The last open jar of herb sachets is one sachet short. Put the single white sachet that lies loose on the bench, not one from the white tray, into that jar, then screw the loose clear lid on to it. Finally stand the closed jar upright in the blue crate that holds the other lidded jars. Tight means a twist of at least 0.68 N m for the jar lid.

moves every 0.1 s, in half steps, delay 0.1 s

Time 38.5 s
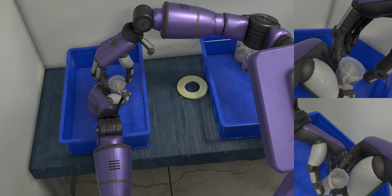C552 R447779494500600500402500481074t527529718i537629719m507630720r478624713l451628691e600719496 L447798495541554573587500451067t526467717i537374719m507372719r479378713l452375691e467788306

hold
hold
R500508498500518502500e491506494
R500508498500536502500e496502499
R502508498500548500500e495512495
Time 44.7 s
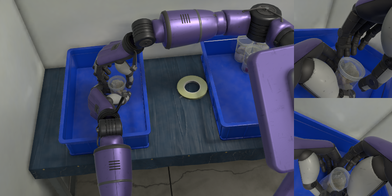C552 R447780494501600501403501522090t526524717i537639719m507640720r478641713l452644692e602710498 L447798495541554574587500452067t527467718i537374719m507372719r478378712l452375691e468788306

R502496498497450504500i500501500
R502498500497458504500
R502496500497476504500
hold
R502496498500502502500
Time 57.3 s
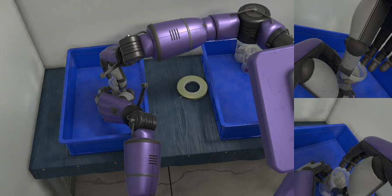C552 R446781496499600500450500587073t524534717i537632719m507635719r478627713l452631691e587704490 L447798495508554584600500491069t524467718i536372719m507372719r478381712l452375691e481794313

R502500500500526498500e451506466 Lt504471495r500499500
R502500500500528498500
R502500500500528498500t509527496i499487498 Lt506472495r500501500
R502502500500530498500t512527495
R504502501500530498500 Lt508472495r500503500
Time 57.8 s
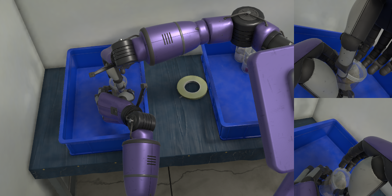C552 R446781496499600500470499595073t518533717i538630719m507635720r478627713l452630691e580703485 L447798495510554583599500489069t522467718i537372720m507371719r478380712l452375691e480793312

R504502501500530498500t515527495m500487497 Li499518496r500501500
R504502499500530498500
R504502501500524498500t515527495 Lt509472495r500498500
Rt509525496m499486497
Lt510471495m500510497r500499500
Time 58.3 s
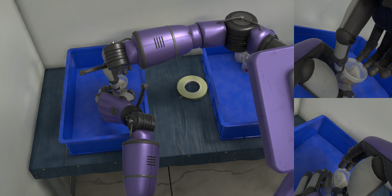C552 R446781496499600501485499599070t526536717i538628719m507636720r478627713l452630691e575704481 L448798495510554583599500488069t522468718i537373720m507372719r478379713l452375691e480793312

Lt511471495r501502500
Rt506518497i498492499m500489498
Rt502506499i499497499m500496499
Rt500499500i500501500m500501500r500501500l500501500 Lt511471495r500499500
Rt501498500i500502500m500502500r500503500l500503500
Rt501497500i500503500m500503500r500504500l500504500
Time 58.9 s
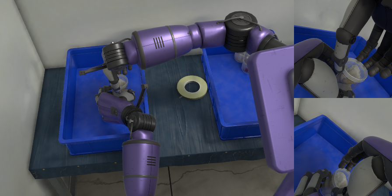C552 R446781497499600501486499599074t525534717i539630719m507637720r478627713l452631691e574704480 L448798495509554583599501489069t526469718i537373719m507374718r479380713l452375691e480794312

Rt501496500i499503500m500504500r500505500l500505500 Li498516497m500507499r500501500
Rt500493500i498505500r500509500l500509500
Ri498505500m500499499 Lt504469494
Rt500497500i498504500m500496499 Lt502469494r500499500
Rm500496500
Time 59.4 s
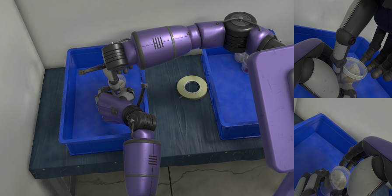C552 R446781497500600501488499599086t526526717i537638719m507640719r478638713l452641691e574704480 L447798495507554584600500491068t531468718i536372719m506375719r479380713l452375691e481794313

Ri499500500
R504496499i500499500 Lt500471494r500501500
hold
R504498501t501501501
R504498501i501499501 Lm501507498r500499500
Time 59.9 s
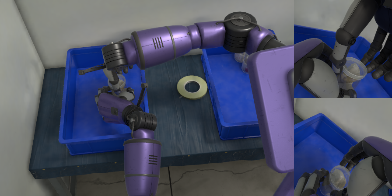C552 R447781497500600501488499599085t526526717i536638719m507637719r478638713l452642691e574704480 L447798495507554584600500491068t530468718i536372719m506374719r479380713l452375691e481794313

R506498499
R506498499i500499500
Lt500471495r500501500
hold
hold
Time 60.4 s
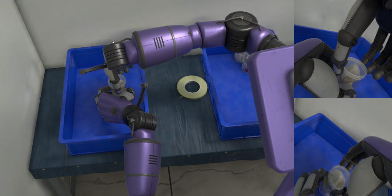C552 R447781497500600501488499599084t526527718i537637719m507637719r478638713l452642691e575704481 L447798495507554584600500491068t529468718i536372719m506374719r479380713l452375691e481794313

Rt500508500i500492500m500491500r500491500l500494500 Lt500485498i500509499m501504499
Rt500503500i500499500m500499500r500494500 Lt501500500i500500501m500501500r500499500
Rt500508499i500497500m500499499r500495500l500494500 Lt501501500i500498500m500499500r500497500l500498500
Rt501514498i500493499m500500499 Lt501502500i500497500m500497500r500496500l500497500
Rt501518497i500489499m500496499 Lt500503500i500497500m500496500r500495500l500495500
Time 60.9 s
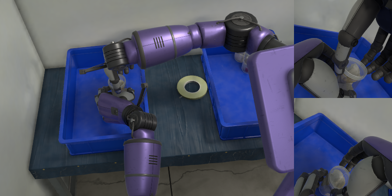C552 R447781497500600501488499599077t527532718i537636720m507634719r478632713l452635691e575704481 L447798495507554584600500491073t529470718i536370720m507373719r479378713l452374691e481794313

Lt499506500i500493500m500491500r500488500l500488500
Rt501518497i499485498m500494499r500497500l500497500 Lt498513499i500486499m500484500r500482500l501484500
Rm500493499 Lt498517499i500481499m500479500r500480501l501479500
Rr500497500 Lr500481500
Lt499506500
